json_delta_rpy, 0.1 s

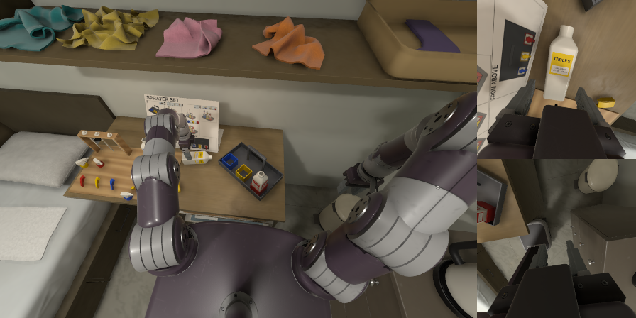R 328 -359 282, 0 1 -100, 1 -100 -1, 40. L 564 339 95, -1 -1 -100, -99 -17 1, 82. Base. Camera 13 8 903, 55 6 -84, 11 -99 0

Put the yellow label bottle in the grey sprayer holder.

{"left": {"position": {"x": -1.1, "y": 0.8, "z": -8.0}}}
